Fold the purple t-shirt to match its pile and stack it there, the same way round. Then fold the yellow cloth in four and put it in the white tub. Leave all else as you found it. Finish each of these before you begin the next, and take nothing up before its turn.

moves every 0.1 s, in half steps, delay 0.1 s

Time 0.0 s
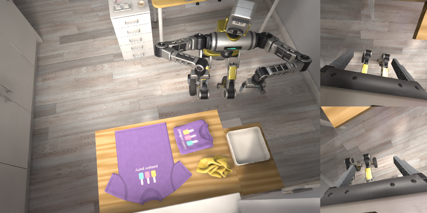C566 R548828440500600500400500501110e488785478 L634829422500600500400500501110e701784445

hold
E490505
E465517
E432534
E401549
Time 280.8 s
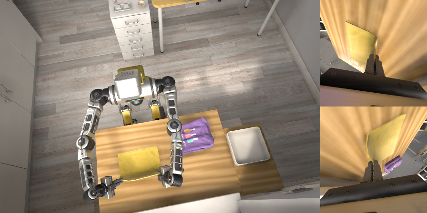C566 R426840283558571540484463591004e376806331 L481841293457586527516537409003e505799350

hold
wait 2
R500500502498500498500 L500500500498500500500
R500498502494500497500 L500500500496500499500
R499498504490500498500 L502498502492500499500
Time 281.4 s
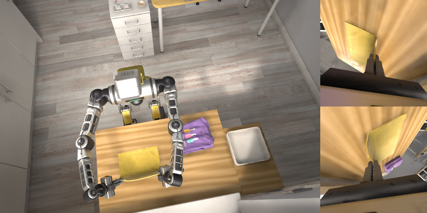C566 R426840283559572538483465592004e374806331 L481841293457587526516535408003e509799350

R499496506488500498500 L499496506490500498500
R499496508486502498500 L501494508486498498500
R498496510482502497500 L499494508484498497500
R498494514478500496500 L498494510482500497500
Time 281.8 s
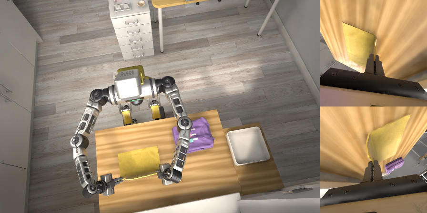C566 R426839285560575529483476596004e364807334 L481840294459590517518526405003e523798354

R495494515475500494500 L498494512478500496500
R495496515475500494500 L500494512476500496500
R497496516474500496500 L498496514478500496500
R497496518474500496500e450498530 L498498514478500496500e542488525
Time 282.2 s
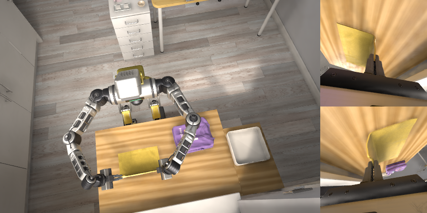C566 R425838289563577513483497598004e352809339 L480839297463593500518507402003e534797359

R497498520472500495500 L499496516476500496500
R497498520474496496500 L497496518476502496500
R497500520474492498500 L497500518478502496500
R494500521474492498500 L497500518478502496500
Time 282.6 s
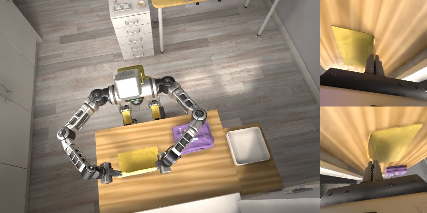C566 R424838293565576500479517596004e342809346 L480839301465592484517490402003e543795365

R496500524476492498500 L497498518478504496500
R496500524476492498500 L497500520479506494500
R496500524474490500500 L498500522479506494500
R494500525474490500500 L496500524479504494500
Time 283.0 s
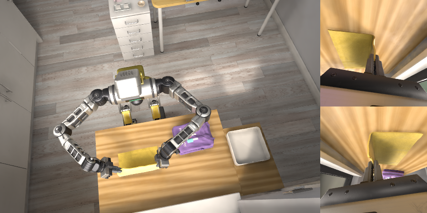C566 R423838298566575491474533591004e336809352 L479839305468590472513475404003e549794370

R495500528476492500500 L496500526479504494500
R495504528477490502500 L495500528479506492500
R495508530477488506500 L495502528479506492500
R495514532478488509500 L495508532481508491500
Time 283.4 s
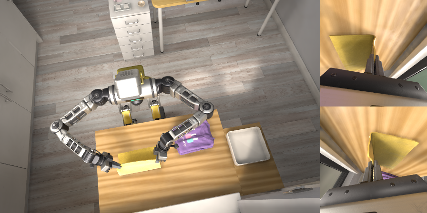C566 R422839304565574483467549581004e330810358 L478839311471586459508459409003e553794375

R495520534478488509500 L494514536482508489500
R493522531478488509500 L496520536482508487500
R493522531478490511500 L494526538484508487500e505500507
R495526532478492513500 L494532538484506487500e502504502
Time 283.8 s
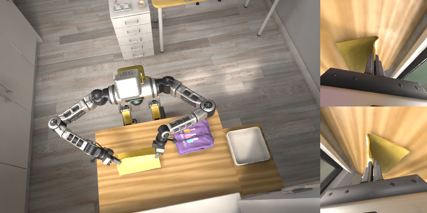C566 R421844311562575475457558569004e326810363 L476843319476582449498447415003e555794377

R495530532478492513500 L496534538484504485500e500506498
R495532528480494513500 L496538536486504486500
R496532526482496513500 L495538530488504488500
R496532524484496512500 L496534526489504490500
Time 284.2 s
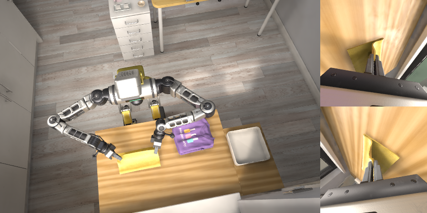C566 R420851317556576466448564557004e324811367 L475851326482579441490439422003e554797376

R496528522485498508500 L496528522491502492500
R497526520487498506500 L497524518493500493500
R497524518489498506500 L498522514493500495500
R496520513493500505500 L498518510495500495500
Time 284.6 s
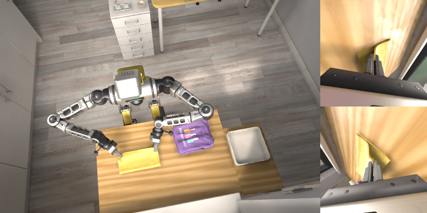C566 R419856322553575459444567549004e323812370 L475857330486576436486435426003e553801374

R498516510495500503500 L499512506496500497500
R499508506496500501500 L499506504
R500502502
hold
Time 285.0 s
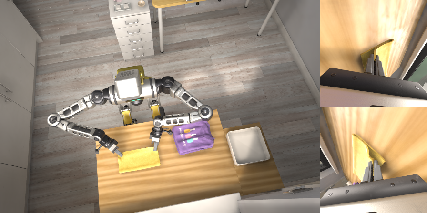C566 R419858323552574457443567548004e322813370 L474858331486575435486434427003e552802373

hold
R500498500500500500510 L500498500498500498510
L500498500498500498512
R500496500 L500496500
R500496500500500500506 L500496500500500500505
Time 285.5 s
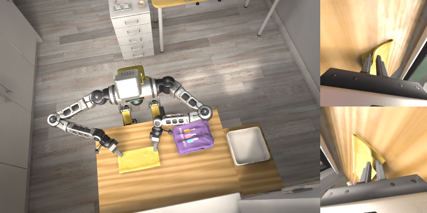C566 R419858323552574457443567548014e322813370 L474858331487575435485433427015e552802373

R500496500
L500498500
hold
hold
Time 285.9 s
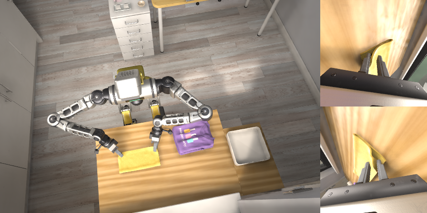C566 R419857323552574457443567548020e322812370 L474857331487575435485433427020e552802373

hold
R491496503502498502500 L505496505504502501500
R479492507503498507500 L511494510506502499500
R464486508507500509500 L516490515511500498500
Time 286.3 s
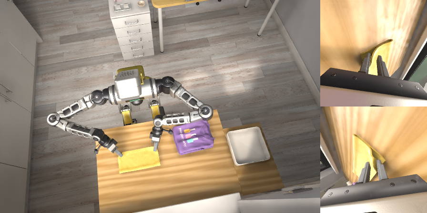C566 R416856324550576459441564549020e321811372 L476856333487577437484436425020e553801374

R454484509509498510503 L519490517514500498500
R461476506508492513500 L526490516517500497500
R478466500509486518505 L528490517521500495503
R493456495509482518500e511484467 L525482510521500495500
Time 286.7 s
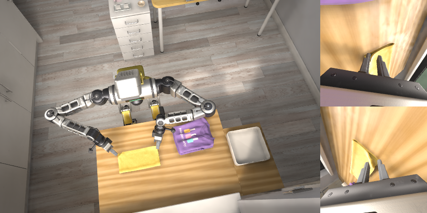C566 R409851325544583466433556548028e320808375 L481854336489584447483446418023e557797379

R499448494507478517505 L520470503521500495500
R499450494507476519500 L516460501523500494500
R501456492507476519500 L514454498523500494505e497460506
R506464491507476517500 L514454500521500495500
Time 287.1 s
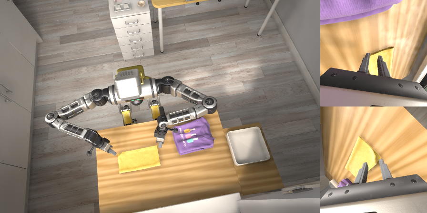C566 R409839323536591479417541536033e324805366 L485845337492593463481463409028e557789381

R507472493507476519504 L514456502521498497500
R513476492505476519500 L512462502517494505500
R520476489505476519503 L512464502513488510500
R524478490505478519500 L514468502512486512500
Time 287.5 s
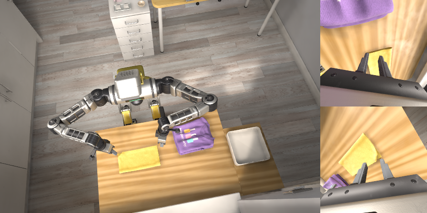C566 R411835322527596488407529523040e333802355 L487837337490596473486472405028e558786384

R528482490505478519500 L516470503512486512503
R534484489505476519500 L514470502510486514500
R538486488505476521504 L514472502510486514503
R538488488505478519500 L514476502512488512500
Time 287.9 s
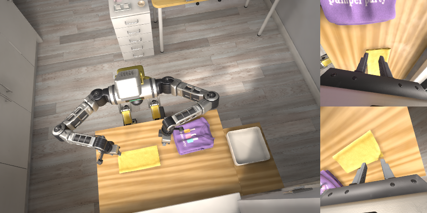C566 R420830319512599496401512505044e346798343 L491830338482597481500481402032e560786388

R538492490505480517500 L512478502511488510500
R534494491504484515500 L508482501509490510500
R530498493502486511500e541476482 L508486501507492507500
R523500494501490508500e530472491 L506492501505494505500
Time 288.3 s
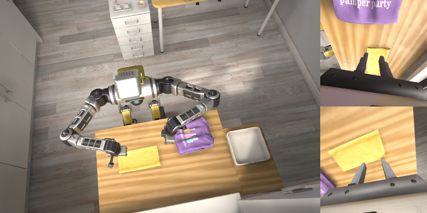C566 R426830318503600500400503494044e358794337 L493827338477596485508487401032e561786390

R517498495501494506503e523478494 L504494501503494505500
R509498497502496502500 L502496500
R502500500500498500500
hold
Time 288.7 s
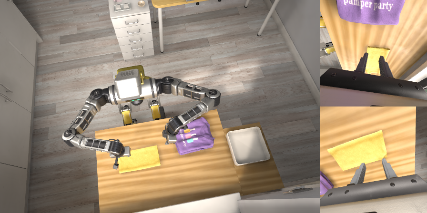C566 R428829317500600500400500490047e361791336 L493826338476596486511488401032e562786390

hold
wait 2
R493502503498504498500
R487504508497508493500
R477508515496512487500
